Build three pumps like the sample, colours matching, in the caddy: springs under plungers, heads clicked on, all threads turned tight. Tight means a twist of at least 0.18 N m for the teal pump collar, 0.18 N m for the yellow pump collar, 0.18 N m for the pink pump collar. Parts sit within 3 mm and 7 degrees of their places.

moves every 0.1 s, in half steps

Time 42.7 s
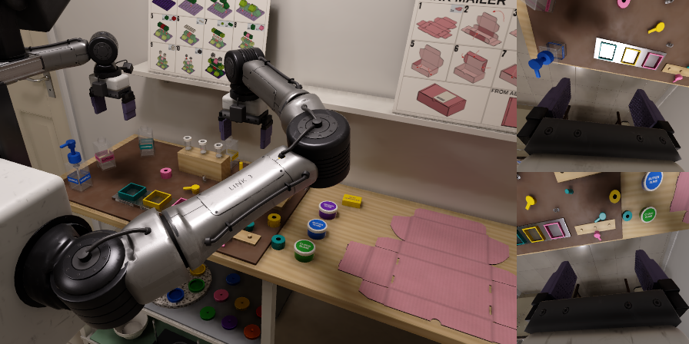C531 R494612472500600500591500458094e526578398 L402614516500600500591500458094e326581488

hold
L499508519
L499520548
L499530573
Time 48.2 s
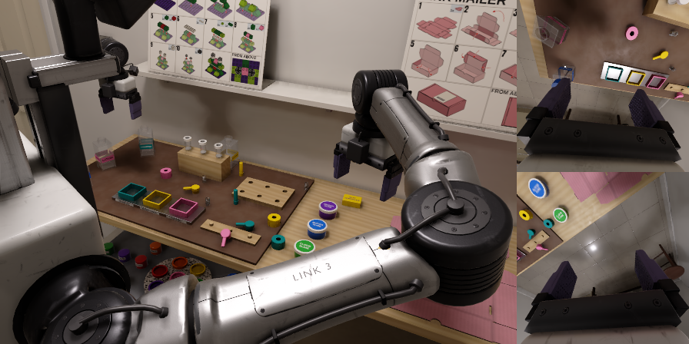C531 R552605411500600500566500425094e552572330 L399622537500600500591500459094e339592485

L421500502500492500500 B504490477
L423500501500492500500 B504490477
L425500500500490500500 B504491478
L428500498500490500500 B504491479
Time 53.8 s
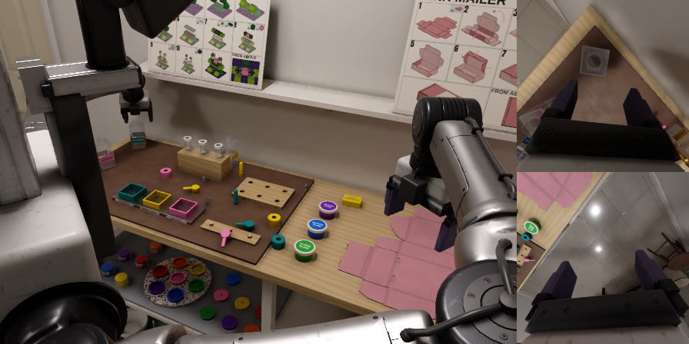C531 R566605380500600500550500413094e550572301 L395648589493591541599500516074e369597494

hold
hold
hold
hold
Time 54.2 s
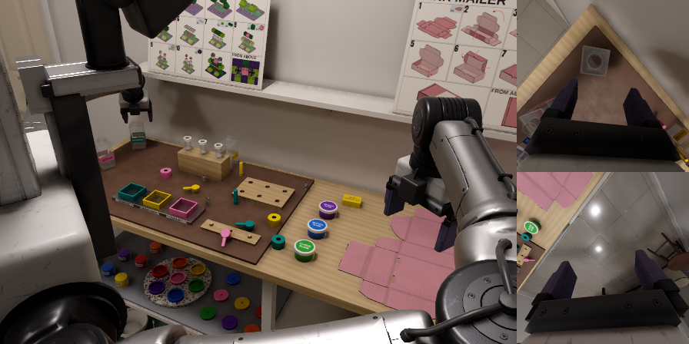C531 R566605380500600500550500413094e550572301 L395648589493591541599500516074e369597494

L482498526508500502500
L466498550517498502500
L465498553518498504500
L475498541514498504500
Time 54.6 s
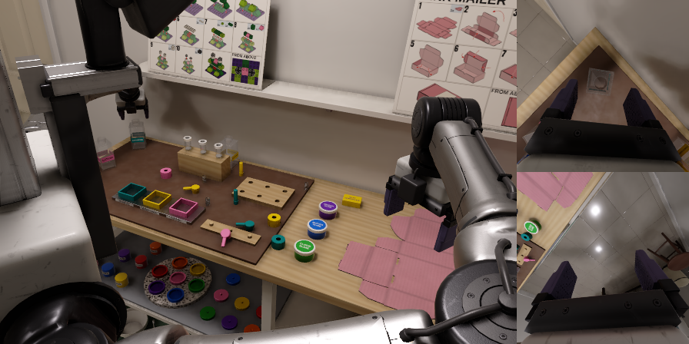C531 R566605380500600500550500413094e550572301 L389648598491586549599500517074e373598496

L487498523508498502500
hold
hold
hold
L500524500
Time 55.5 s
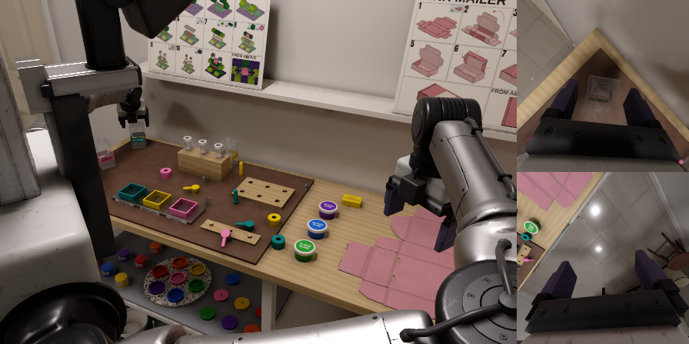C531 R566605380500600500550500413094e550572301 L388657600490585551598500518074e379602497

L500542500
L500524500
hold
L500500500500500500496
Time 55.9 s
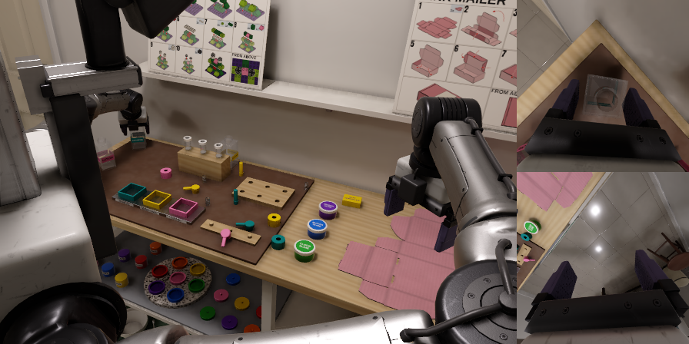C531 R566605380500600500550500413094e550572301 L388664600491585551598500518070e381605498

hold
L500500500500500500496
hold
L500500500500500500496
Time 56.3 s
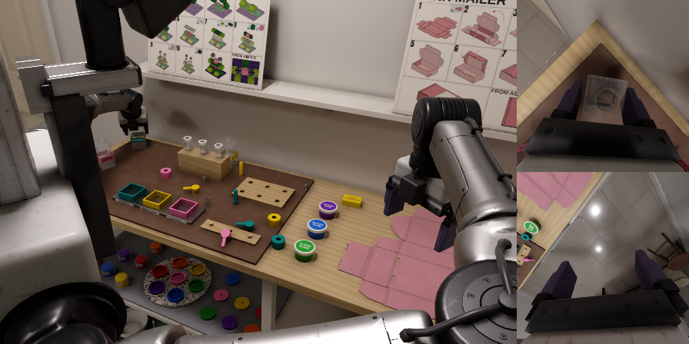C531 R566605380500600500550500413094e550572301 L388664600491585551598500518062e381605498

hold
L500500500500500500496
hold
L500500500500500500496
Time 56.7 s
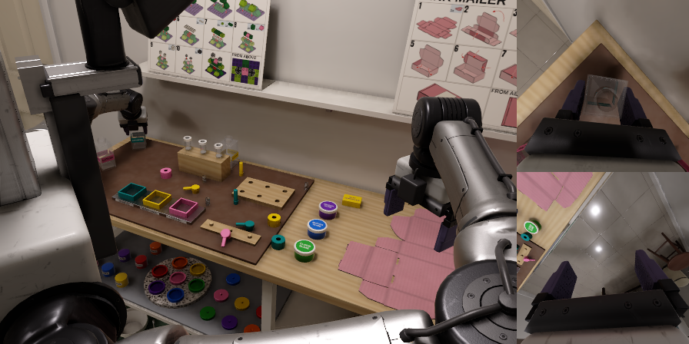C531 R566605380500600500550500413094e550572301 L388664600491585551598500518054e381605498

hold
L500500500500500500496
hold
hold
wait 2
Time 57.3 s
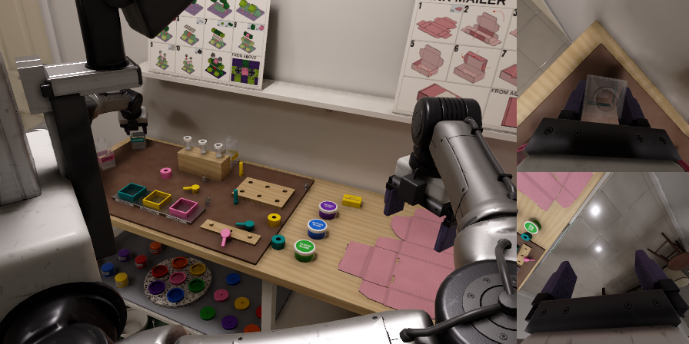C531 R566605380500600500550500413094e550572301 L388664600491585551598500518050e381605498

L503488489500502500500
L505478472500506500500
L508476448500512500500
L514480424500516500500
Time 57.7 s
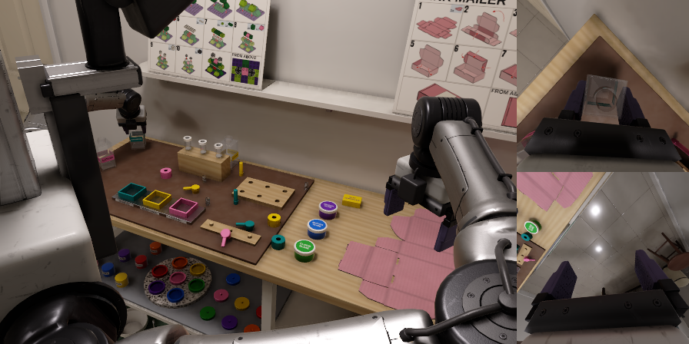C531 R566605380500600500550500413094e550572301 L390660592493585552599500512050e370601495

L520482403500520500500
L525482386499524498500
Re500500500 L525482375499528498500e397498436
L527482369497528499500e406502432
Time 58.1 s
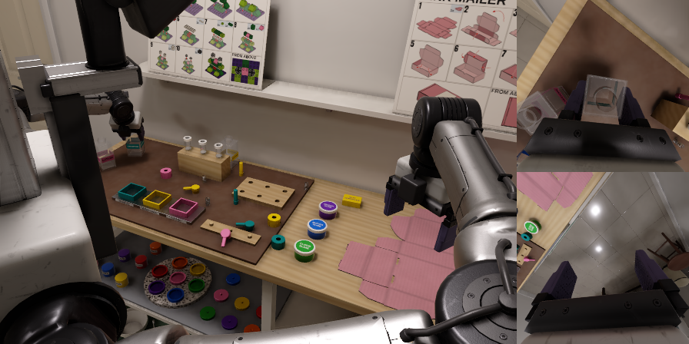C531 R566605380500600500550500413094e550572301 L394656568503585553600500495050e347598483

L528484367497528499500e422506436
L528486367498528501500
L528488367500528500500
L528492367500528500500
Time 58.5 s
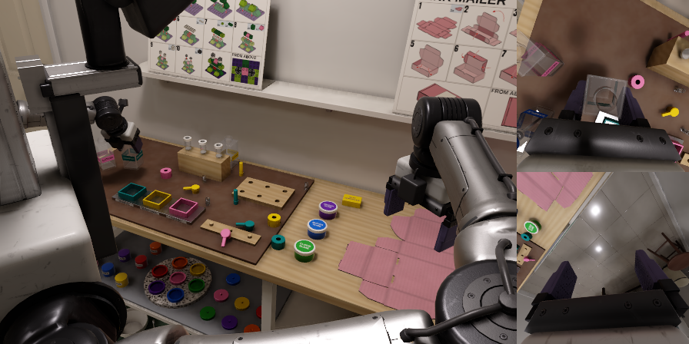C531 R566605380500600500550500413094e550572301 L400653541513585551597500476050e332598470

L527494369498528501500e454496445
L527498374498528501500e462500450
L522504395499522498500e471500459
L516514425499516498500e483498473
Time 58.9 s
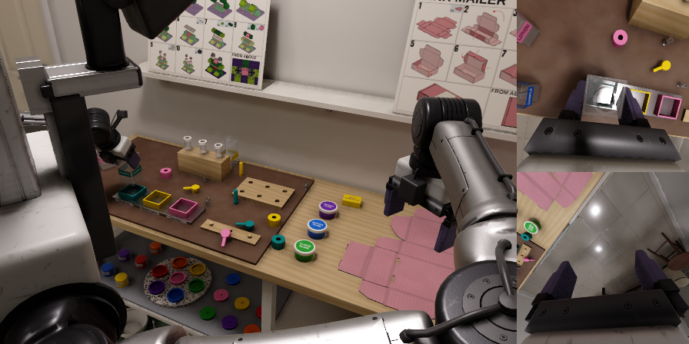C531 R566605380500600500550500413094e550572301 L405653517521585548592500460050e324598460

L508516457498510501500e491502487
L504510482e495500496
hold
hold
hold
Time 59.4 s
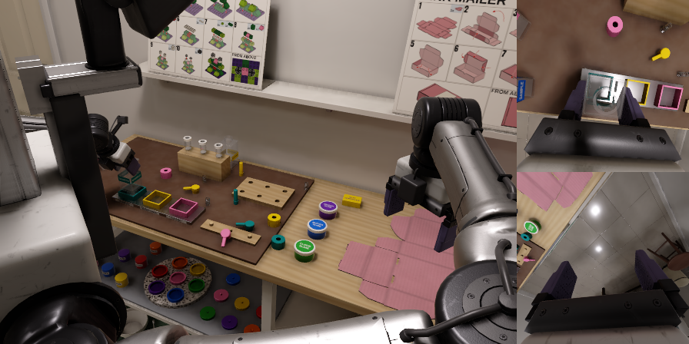C531 R566605380500600500550500413094e550572301 L405655513522585547590500457050e323598458

L499504503
L499508503
L498512501
L499514498
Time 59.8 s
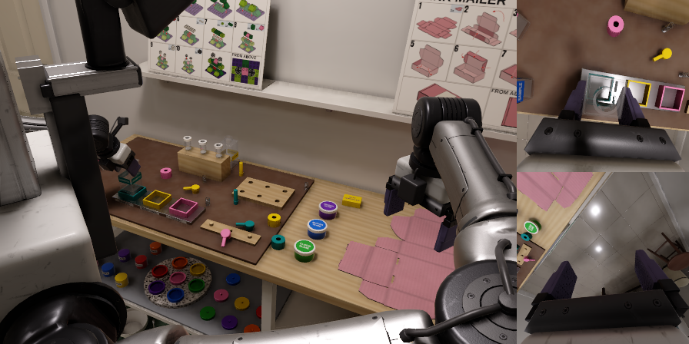C531 R566605380500600500550500413094e550572301 L405656513522585547590500457050e323598459

L500522500
L500528500
L500520500
hold
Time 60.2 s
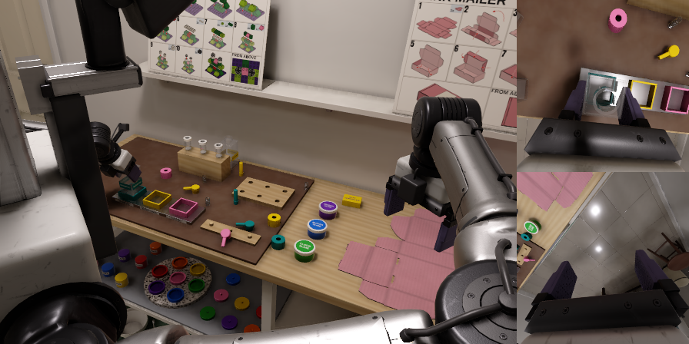C531 R566605380500600500550500413094e550572301 L405661513522585547590500457050e324598460

L500500500
hold
L500500500500500500512
hold
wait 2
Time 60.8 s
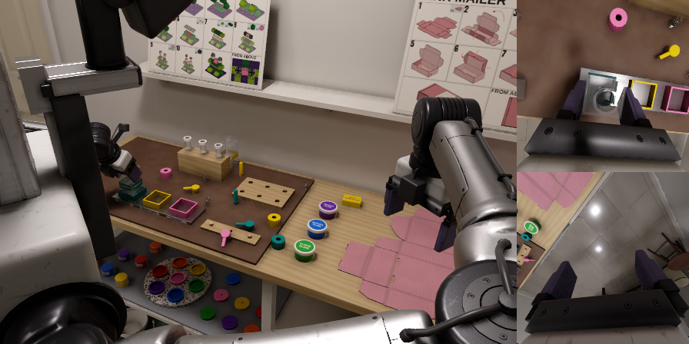C531 R566605380500600500550500413094e550572301 L405661513522585547590500457053e324598460

hold
hold
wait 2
L505458504500500500512
L510418510e495494496
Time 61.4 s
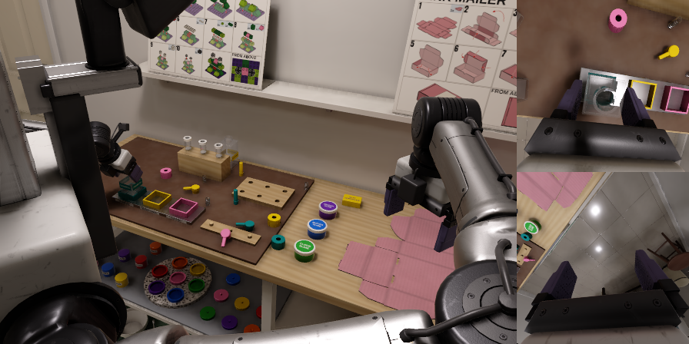C531 R566605380500600500550500413094e550572301 L406659514522585547590500457062e323597459

L525406525e508498514
L543422541
L569450560500502500500
L591476576
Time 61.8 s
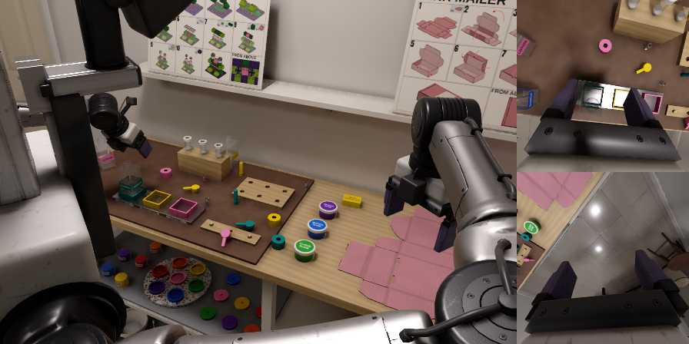C531 R566605380500600500550500413094e550572301 L412643519522585547590500457074e329597467

L607494583
L612502580502502499500
L614504579
L614506577502502499500
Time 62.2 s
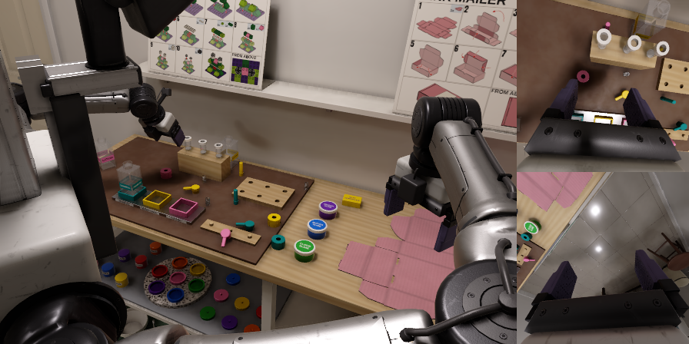C531 R566605380500600500550500413094e550572301 L434642536523585546590500455074e350597485

L616508576
L617512573
L614516568500502500500e625504546
L607520563e620500533
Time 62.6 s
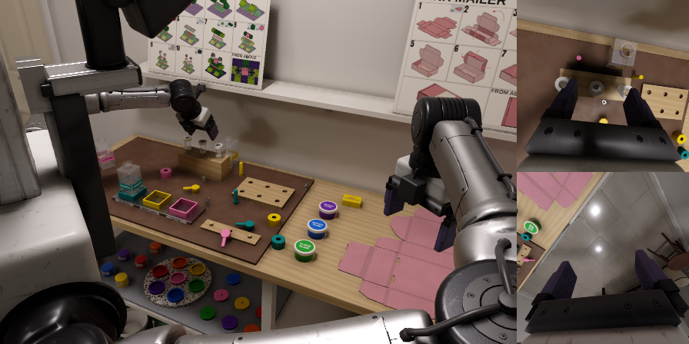C531 R566605380500600500550500413094e550572301 L461645553524586546589499454074e376598497

L581522549
L554528532
L524522514
hold
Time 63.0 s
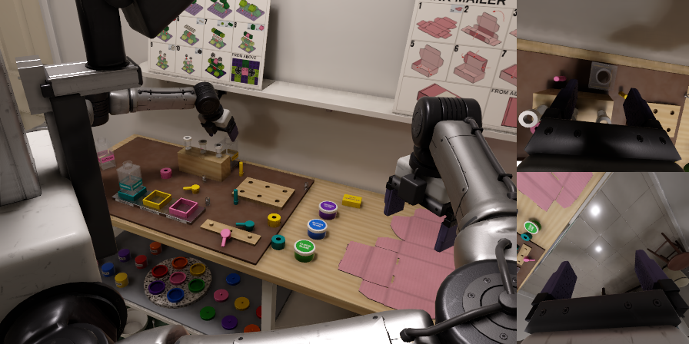C531 R566605380500600500550500413094e550572301 L474649560524586546589500454074e392599499

hold
hold
L505532513
L512562523500502500496
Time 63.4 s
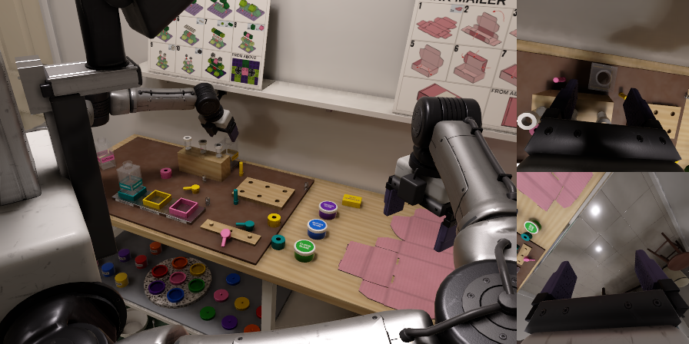C531 R566605380500600500550500413094e550572301 L474651561524585546589500454074e393600500

L514576526
L512562523
L506538515
L503514505502500499496
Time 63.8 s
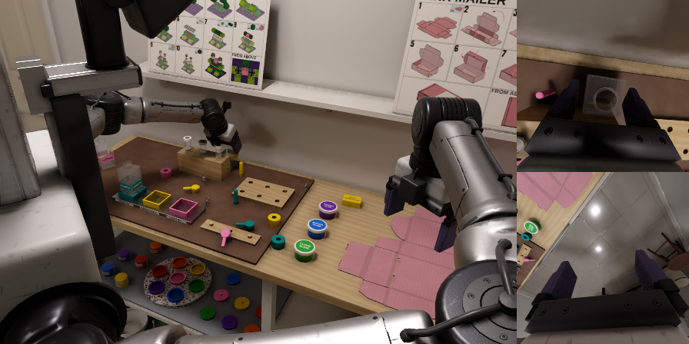C531 R566605380500600500550500413094e550572301 L476663565525585546588500453070e400605500

L501500502502500499496
L500500500501500502496
L500498500500500500496
L500500500500500500496
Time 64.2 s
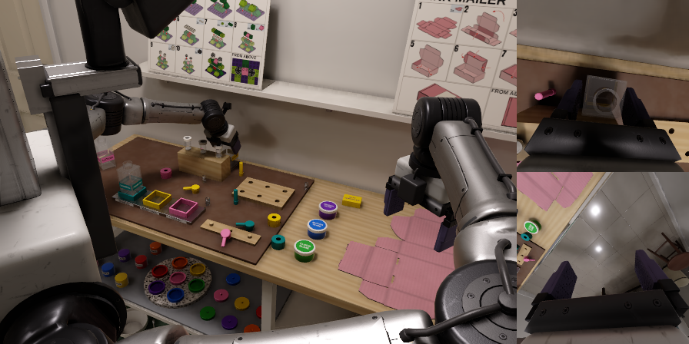C531 R566605380500600500550500413094e550572301 L476664566524585546588500453062e400605500

L498500501500500500496
L500500500500500500496
L500500500500500500496
L500500500500500500496
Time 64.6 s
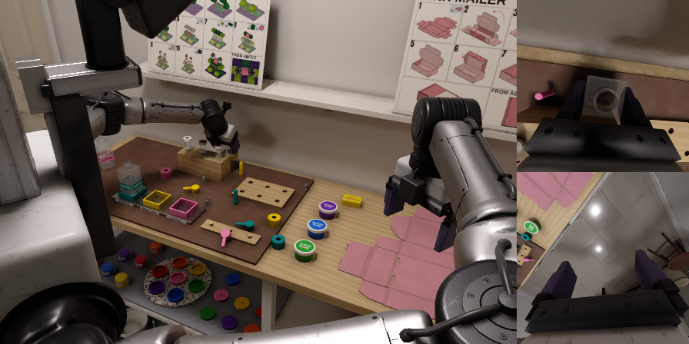C531 R566605380500600500550500413094e550572301 L476664566525585546588500453054e400605500

L500500500500500500496
L500500500500500500496
L500500500500500500496
hold
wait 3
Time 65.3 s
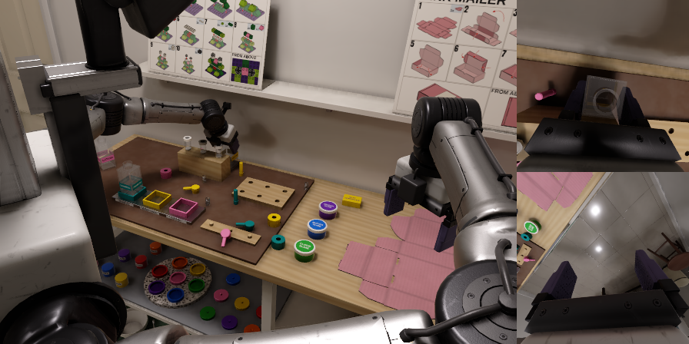C531 R566605380500600500550500413094e550572301 L476664566525585546588500453050e400605500

L506478494502500499500
L512454489505502497500
L528430476512504493500e479472500
L535418460516506491500
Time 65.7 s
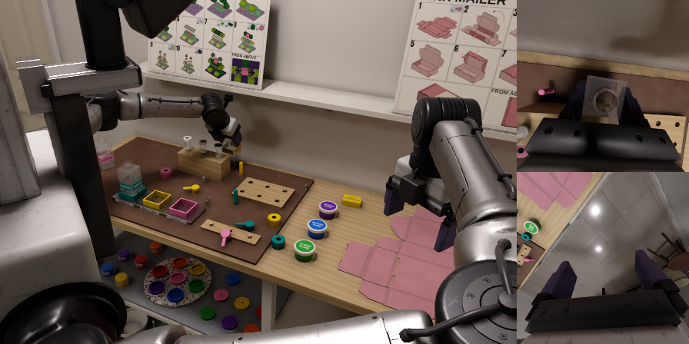C531 R566605380500600500550500413094e550572301 L480654562528581551587500452050e397602500

L539414438514508492500
L529424423509508495500
L508444409500506500500
L482466400491504505500
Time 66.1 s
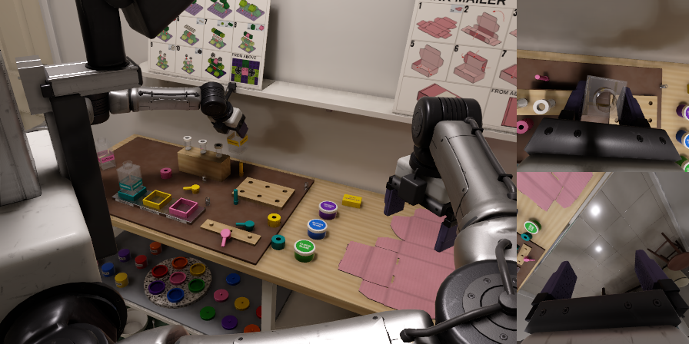C531 R566605380500600500550500413094e550572301 L484639545532578553585500447050e391598499

L451490397488500507500
L429508399488498507500
L412522409489496506500
L404528420491494505500
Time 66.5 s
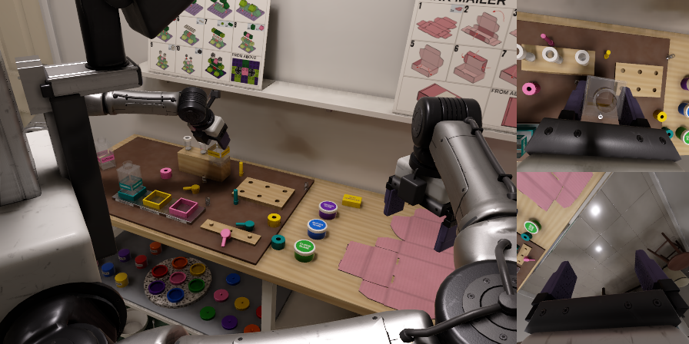C531 R566605380500600500550500413094e550572301 L469641526529583548586500449050e377598497

L397530428495494503500
L394532435496494502500
L390534439496494502500
Re500500500 L387534443496492502500e401498444
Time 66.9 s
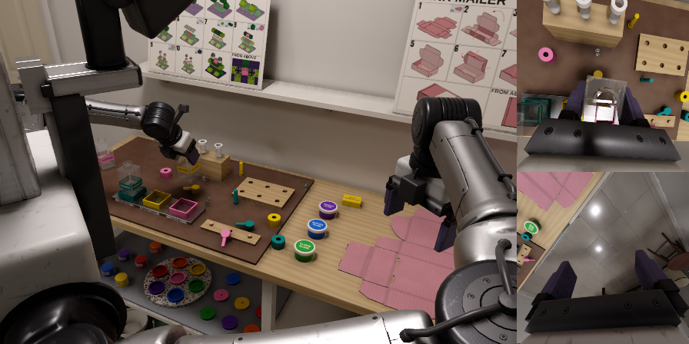C531 R566605380500600500550500413094e550572301 L450646514526584547588500452050e357597489

L393532449496492502500e406500440
L403532455498494501500e416498441
L425534466498496501500e438494452
L449530478e461494466
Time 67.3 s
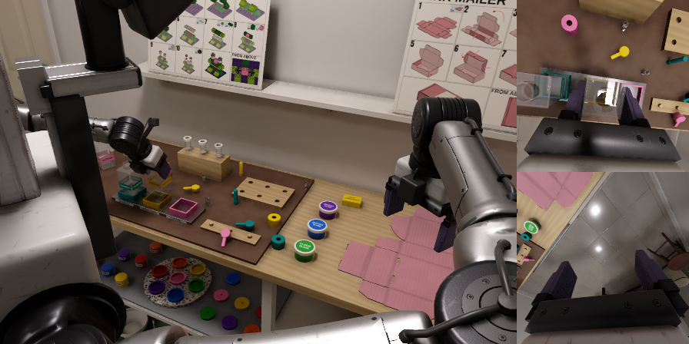C531 R566605380500600500550500413094e550572301 L430653505524585548590500456050e340597477

L476518490498498501500e482498484
L492506498e495500496
Le500502500
hold
hold
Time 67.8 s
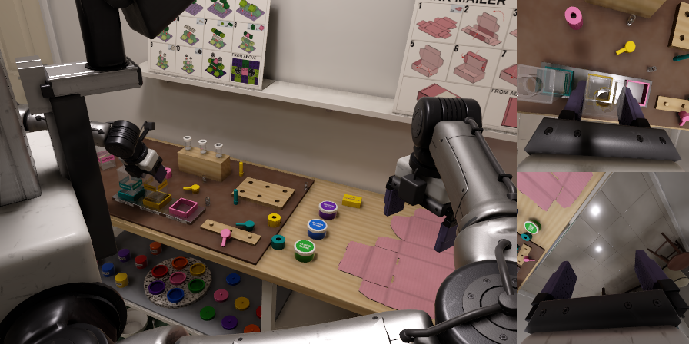C531 R566605380500600500550500413094e550572301 L427655503523585547590500457050e337597475

L498502501
L499506503
L499510503
L498514501
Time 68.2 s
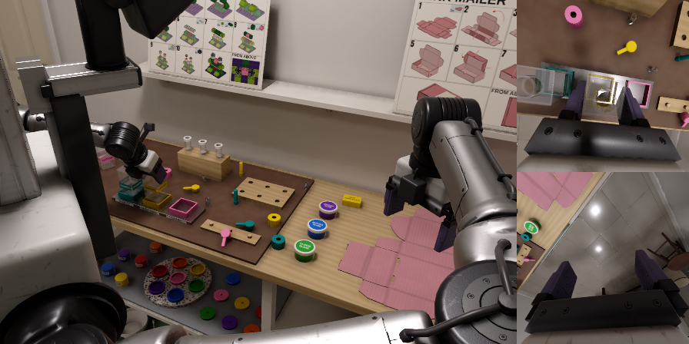C531 R566605380500600500550500413094e550572301 L427656504523585547590500457050e337597475

L500522500
L500528500
L500520500
hold
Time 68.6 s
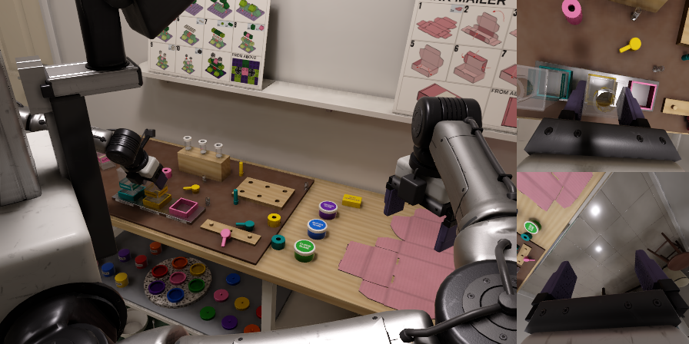C531 R566605380500600500550500413094e550572301 L427661504523585547590500457050e338597476

hold
hold
L502500499500500500512
hold
L500500500
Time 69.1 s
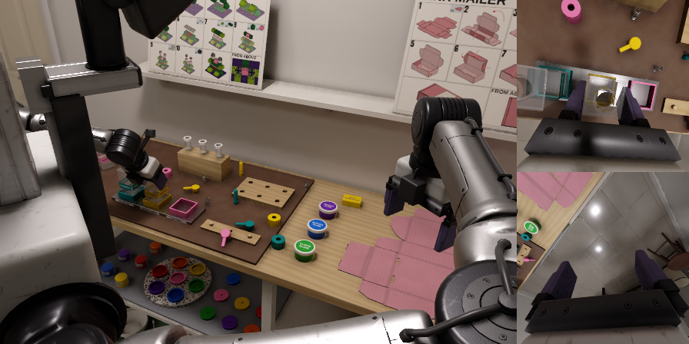C531 R566605380500600500550500413094e550572301 L427661503523585547590500457050e339597477

hold
hold
hold
hold
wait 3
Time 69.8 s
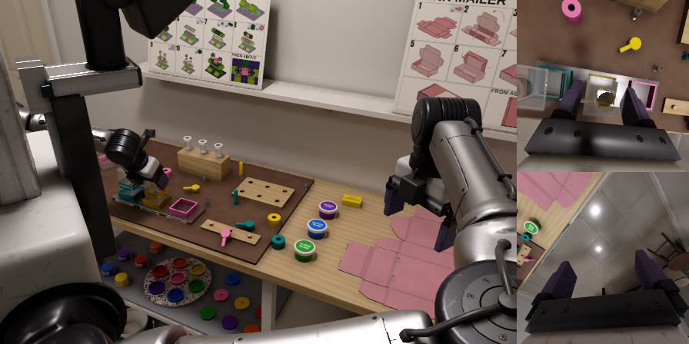C531 R566605380500600500550500413094e550572301 L427661504523585547590500457062e338597476

L498458501500500500512
L497414504500502500500
L490386510498502501500e473502476
L483382518495504503500
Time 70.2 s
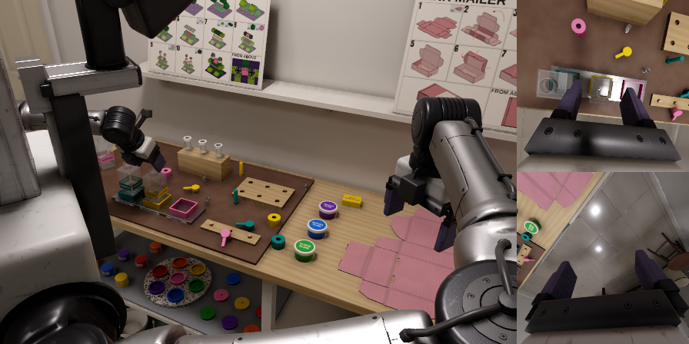C531 R566605380500600500550500413094e550572301 L426647504523586546590500456062e335596473

L472400531491508505500
L458432544488510507500
L440470562484514509500e484504479
L426502577482516512500
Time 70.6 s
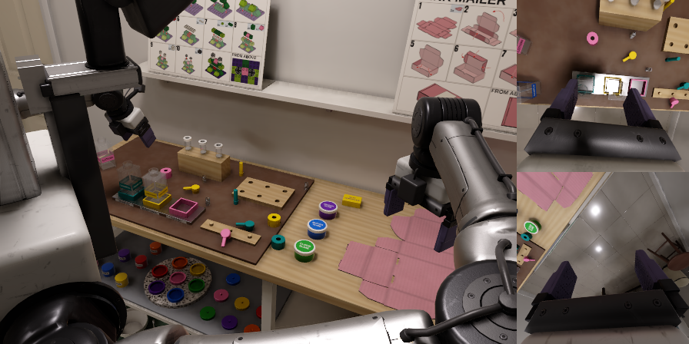C531 R566605380500600500550500413094e550572301 L415632515522591535586500448074e331596469

L414522585480518513500
L410532590480518513500
L408536591481518515500e507500510
L408538591482518517500e519504522
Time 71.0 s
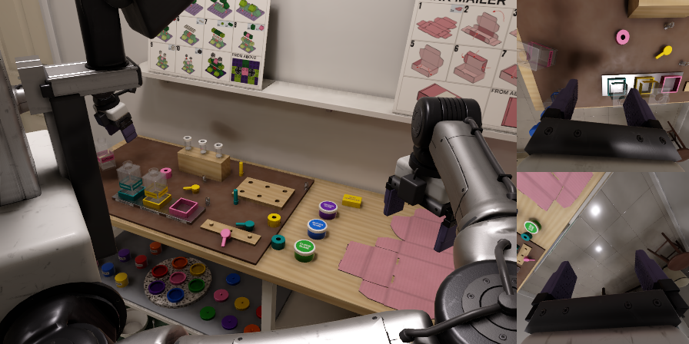C531 R566605380500600500550500413094e550572301 L397638534516597519578499438074e330595468

L408538591482518517500e528504530
L407538589482518517500
L409538588484518518500
L415534583487516518500
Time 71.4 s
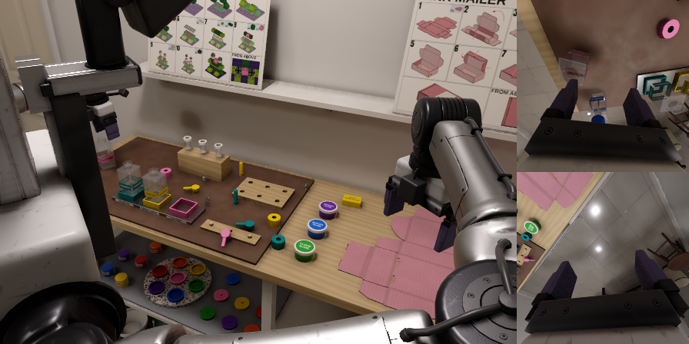C531 R566605380500600500550500413094e550572301 L378646552507600505569499428074e338596476

L432530567490514515500
L452524546492510511500
L475514525
L491506509
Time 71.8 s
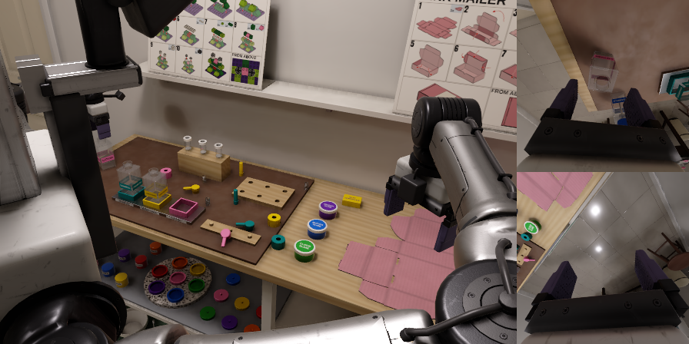C531 R566605380500600500550500413094e550572301 L369650561501600500565499424074e346596483

hold
hold
hold
hold
L500532500
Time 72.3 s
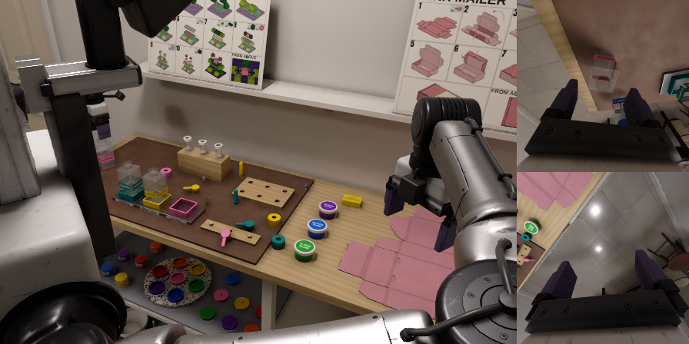C531 R566605380500600500550500413094e550572301 L369650561500600500565500424074e346596483

L503560501500500500496
L502572499
L502560499
L498536501
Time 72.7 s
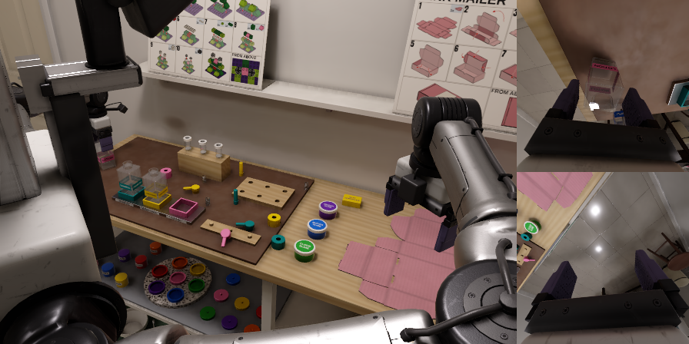C531 R566605380500600500550500413094e550572301 L370663561500600500565500424070e349597484

L498512501501500502496
hold
L503498501500500500496
hold
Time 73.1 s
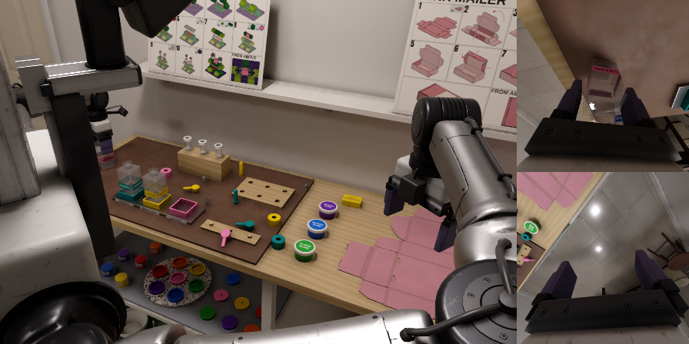C531 R566605380500600500550500413094e550572301 L369664561500600500565500424062e349597485

L500500500500500500496
hold
L500500500500500500496
hold
